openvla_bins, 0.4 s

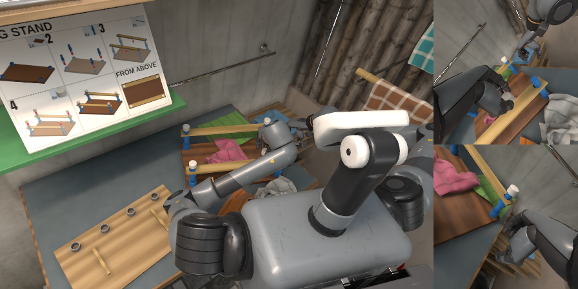R 323 -21 1250, -7 70 71, -62 -59 51, 46, tips 17 16 123, 26 78 124, 6 78 124, -15 78 121. L 181 21 1043, -8 66 74, -4 74 -67, 18, tips 18 -30 123, 25 -65 124, 6 -65 124, -14 -59 121. Base. Camera 1730, 7 -70 -71

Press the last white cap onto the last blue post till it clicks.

128 128 128 128 128 128 122 128 128 128 128 128 128 128 128 128 128 128 128 176 129 145 128 128 128 9 128 128 128 128 128 128 128 128 128 128 128 128 128 128 128
